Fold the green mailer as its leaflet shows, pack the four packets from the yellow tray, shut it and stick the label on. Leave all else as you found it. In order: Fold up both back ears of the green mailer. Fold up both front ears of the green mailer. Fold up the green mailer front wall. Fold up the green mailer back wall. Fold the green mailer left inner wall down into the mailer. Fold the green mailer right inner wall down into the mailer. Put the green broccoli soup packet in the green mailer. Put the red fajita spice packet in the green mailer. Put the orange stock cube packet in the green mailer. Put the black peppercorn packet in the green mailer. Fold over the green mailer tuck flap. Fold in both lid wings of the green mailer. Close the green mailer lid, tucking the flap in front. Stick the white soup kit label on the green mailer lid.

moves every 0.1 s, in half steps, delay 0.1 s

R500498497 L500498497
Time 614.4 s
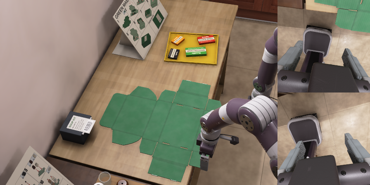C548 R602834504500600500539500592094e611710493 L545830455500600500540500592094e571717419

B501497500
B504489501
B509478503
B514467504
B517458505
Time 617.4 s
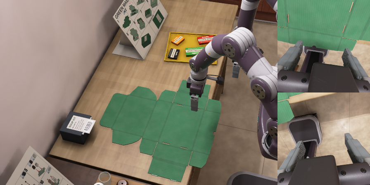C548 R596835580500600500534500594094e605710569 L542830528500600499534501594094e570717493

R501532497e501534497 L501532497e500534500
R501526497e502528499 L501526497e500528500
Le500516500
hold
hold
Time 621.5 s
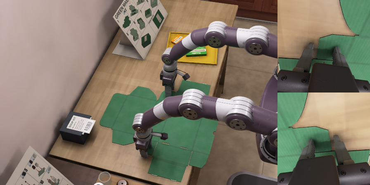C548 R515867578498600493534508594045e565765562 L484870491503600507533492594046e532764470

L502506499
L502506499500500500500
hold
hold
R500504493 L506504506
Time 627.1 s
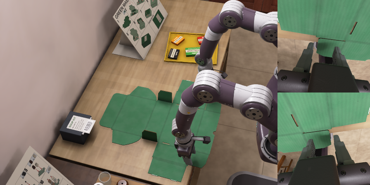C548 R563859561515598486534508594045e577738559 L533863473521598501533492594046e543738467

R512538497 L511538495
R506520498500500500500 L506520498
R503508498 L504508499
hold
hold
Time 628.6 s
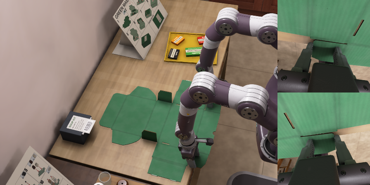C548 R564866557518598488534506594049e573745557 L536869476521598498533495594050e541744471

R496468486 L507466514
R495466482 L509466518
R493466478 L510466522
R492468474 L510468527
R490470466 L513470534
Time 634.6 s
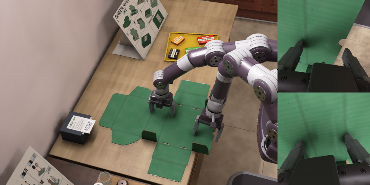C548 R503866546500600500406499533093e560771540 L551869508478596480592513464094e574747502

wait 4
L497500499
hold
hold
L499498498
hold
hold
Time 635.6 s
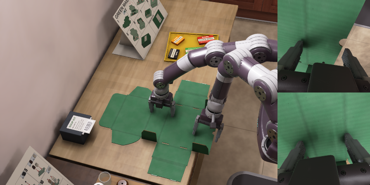C548 R503866546500600500406499533093e560771540 L550869508478596480592513464094e573747502

hold
hold
L498502501
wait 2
L491500501
L483500504
L480498506
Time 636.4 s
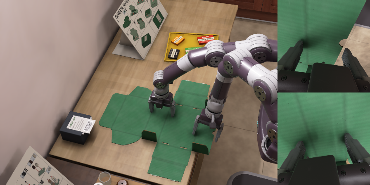C548 R503866546500600500406499533093e560771540 L550869508478596480592513464094e573747502

L482498505
L486492504501500497500
L487486506501500494500
L490480507498498494500
L488476508498498494500
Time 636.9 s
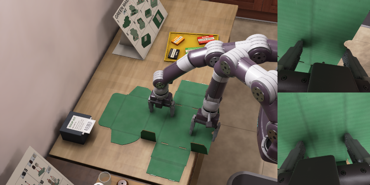C548 R503866546499600500406499534093e560772541 L547868508482596479593510465094e570746502

L487468509
L482462509
L479460512
L474462515
L471466517504502507500
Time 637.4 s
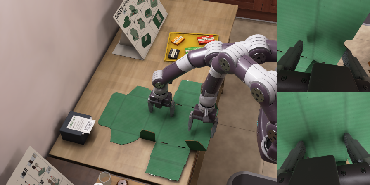C548 R503866547500600500406500534092e560772541 L545861509486596477594506465094e569740500

L467468519506504513500
L461468521506504520500
L455470523507506524500
L452476522504508528500
L457482521503508529500
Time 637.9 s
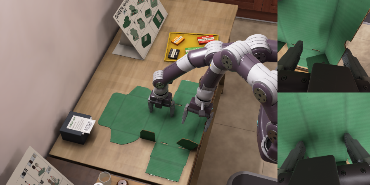C548 R503866547499600500406499534093e560772540 L537852512474595480591517463094e570735498

L469494518503506522500
L483508511504504514500
L492524510506502501500
L499534513505498489500
L502542521511494476500
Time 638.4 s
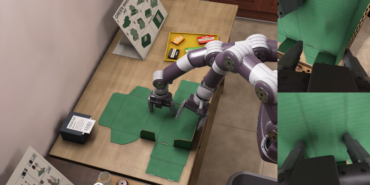C548 R503866547499600500406499534093e560772540 L531853516460590484586530459094e572738498

L505546526516494466500
L507546532519494463500
L506544534519496463500
L505540530517498467500
L503536522516498473500
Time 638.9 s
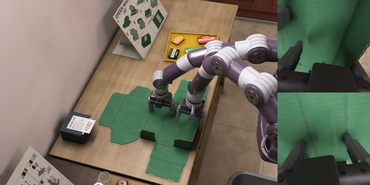C548 R503866547499600500406499534093e560772540 L533864522489599492594508466094e561745501

L503524512512500485500
L501516504506500494500
L498512501
L498514501
L500516500
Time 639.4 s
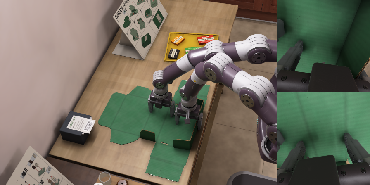C548 R503866547499600500406499534093e560772541 L533869525501600499594499467093e556751500

hold
hold
R510492501
R510470512 L500516500
R506462549501500504500
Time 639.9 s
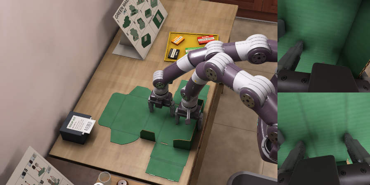C548 R504866546500600500406500534093e560771541 L533870525499600500594501467093e557750500

R510474580501502504500
R510488584501502504500
R507494569
R504498538
hold
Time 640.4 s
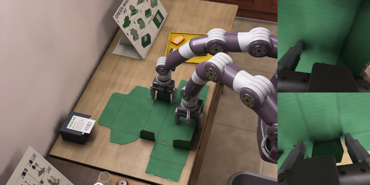C548 R506860563497600500406497534093e562764550 L533870525499600500594501467093e557750500

R500500500
hold
hold
R509502499
R519502497
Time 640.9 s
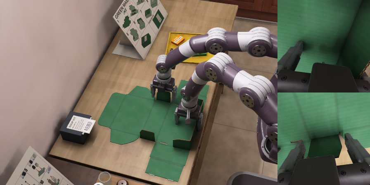C548 R506860565497600501406497534093e563764551 L533870525499600500594501467093e557750500

R521490496
R517476496
R520470494
R525470491
R531472489499500496500
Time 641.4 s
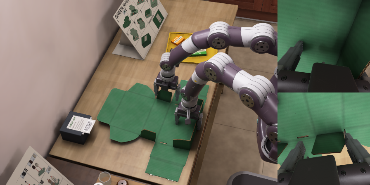C548 R511856564496600501406496534094e564756551 L533870525499600500594501467093e557750500

R536472489498500494500
R539476486
R543482486497500492500
R545488485
R547494484
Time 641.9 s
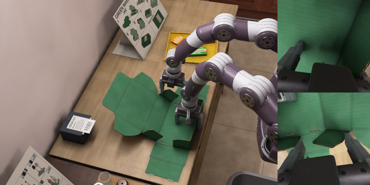C548 R519848561497600501406497534094e568746549 L533870525499600500594501467093e557750500

R547500484
R545504485
R542508487
R537512487
R533514488
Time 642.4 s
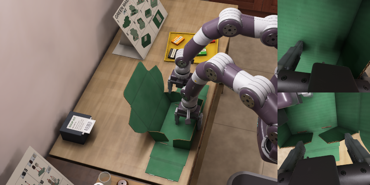C548 R528847557497600501406497534094e572738547 L533870525499600500594501467093e557751500

R528516491
R522516493
R516514495
hold
hold
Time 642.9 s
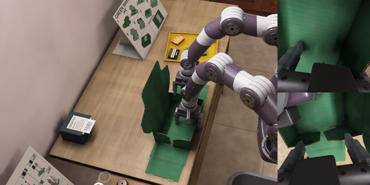C548 R533848556497600501406497534093e574736547 L533870525499600500594501467094e557751500

R503510501498500494500
hold
hold
R504512495498500494480
R503512491
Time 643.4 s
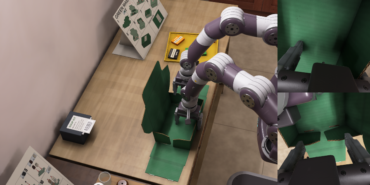C548 R533848556498600501406498534093e574736547 L533870525499600500594501467094e557751500

R504512488
R503508491
R503510493
hold
R503508498499500498500
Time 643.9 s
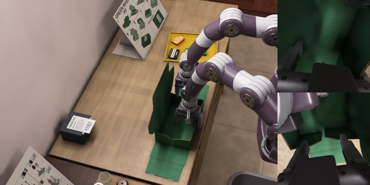C548 R533849554499600501406499534073e573737546 L533870525499600500594501467094e557750500

hold
hold
R503512498 L503486498
R503516498 L505452497
R503518498 L505412497
L503392491501496497500
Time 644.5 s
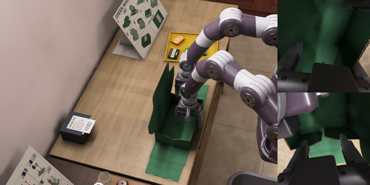C548 R533849554499600500406499534072e574737545 L533863525501600500594499467094e557747499

L486402468501480497500
L468424440499462496500
L454456415499446496500
L445484402499436496500
L441496395499432496500
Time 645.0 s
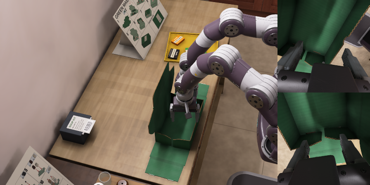C548 R533849554499600501406499534072e573737545 L526844512502600501600498496094e558730487

L439498394501432497500
L438498395501432497500
L438500395501430497500
L441506395499430498500
L444514398499430498500
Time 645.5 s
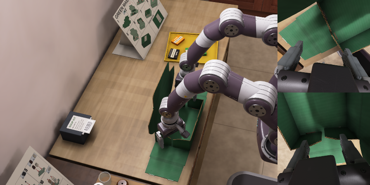C548 R533849554499600501406499534073e573737545 L510844485504600505584494554094e548729469

L451536408501428497500
L462556420501432497500
L473560434499442498500
L482550452499456498500
L491530475498476501500
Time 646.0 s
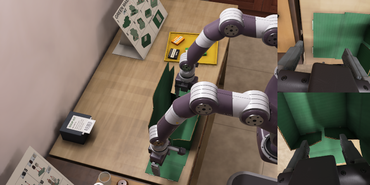C548 R533849553499600501406499534073e573737545 L500855463504600508541492591094e538739455

hold
hold
hold
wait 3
L502500503
hold
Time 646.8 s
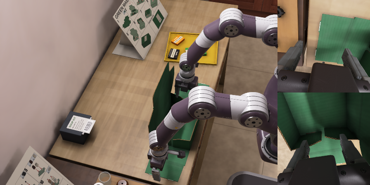C548 R533849553499600501406499534073e573737545 L499858461502600507535492593094e537742453

hold
hold
L501508502500500500460
L501520502500500500460
L502530499500500500460
L502532499500498500482
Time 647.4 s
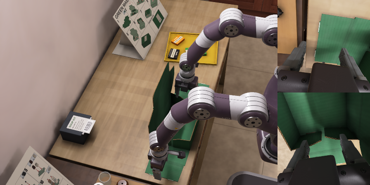C548 R533849553499600501406499534073e573737545 L500860462502600507535492593064e536743454

L502532499
L501528502500500500500
L501524502
L501518502
L503516501
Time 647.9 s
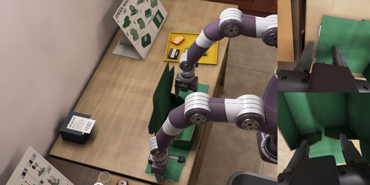C548 R533849553499600501406499534073e573737545 L500868462503600507534492594046e534750454

L500512500
L500510500
hold
hold
L503506508
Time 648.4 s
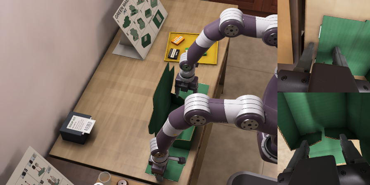C548 R533849553499600500406499534073e573737545 L500870461503600507534493594045e533751454

L504502514
L507500517
L508500519
L507500517
L504500514
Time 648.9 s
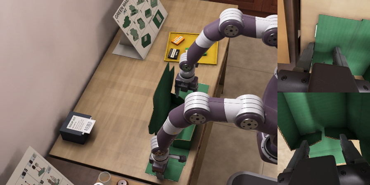C548 R533849553499600501406499534073e573737545 L501870464503600507534493594046e534751456

L503498512
L503492512
L505482511
L505472511
L506466513
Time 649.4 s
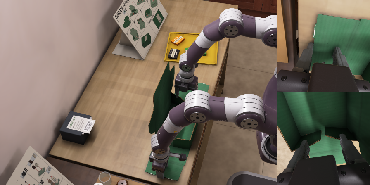C548 R533849553499600501406499534073e573737545 L501868465502600507534493594047e534749456

L508462516
L509462521
L511466524
L513468530
L514470536
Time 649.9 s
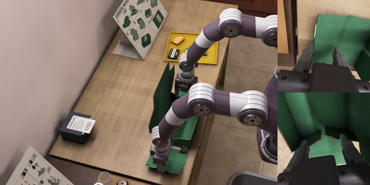C548 R533849553499600501406499534073e573737545 L502859468502600506534493594047e538742458

L518476541
L519482547
L521490551
L520496549
L514492529
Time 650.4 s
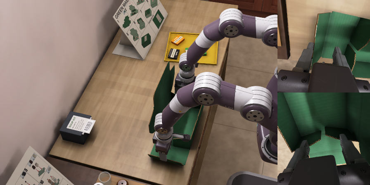C548 R533849553499600501406499534073e573737545 L505851477502600506534494594047e542735464

L504486502
L492476474
L484468458
L491478468
L497490488
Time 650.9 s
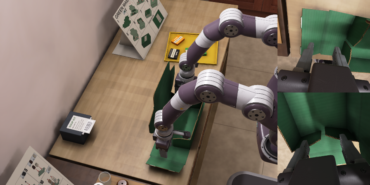C548 R533849553499600500406499534072e573737545 L505847475503600507534492594046e543732461

hold
hold
L478486471494500516534
L459476445490498533500
L469480456495498539500
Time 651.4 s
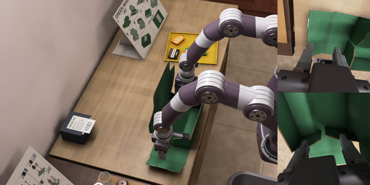C548 R533849553499600500406499534072e573737545 L503845471499600506534495594047e544730459

L489490483501500538500
L500496500504500531500
L499498503504500524500
L497498499503500519500
L499498498504500521500
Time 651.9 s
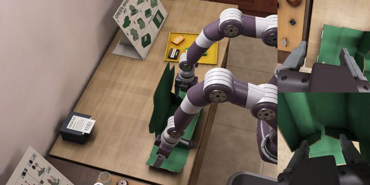C548 R533849553499600500406499534073e573737545 L498842466470595506534505594080e549725456

L502500499505500523500
L503500501505500526500
L496506493504500521500
L488514482505500511500
L483518471505500504500
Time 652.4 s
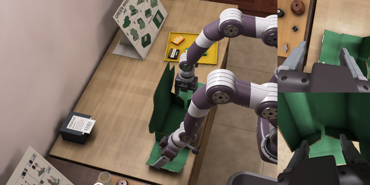C548 R533849553499600500406499534073e573737545 L498843465452587510532507594080e550727455

L482518466505502504500
L481518467505502504500
L481518467505502504500
L472522458508500504500
L466530445509502506500
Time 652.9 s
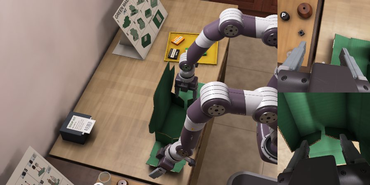C548 R533849553499600500406499534073e573737545 L493848457449585515534504594080e545732447

L472524454508502504500
L487510477
L499500496
hold
hold
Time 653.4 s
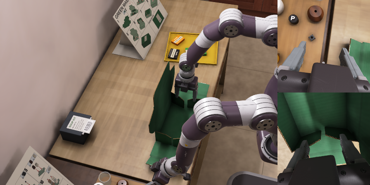C548 R533849553499600501406499534073e573737545 L488853448447582520535499594080e541738439

hold
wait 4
L502496503
L502494503
hold
hold
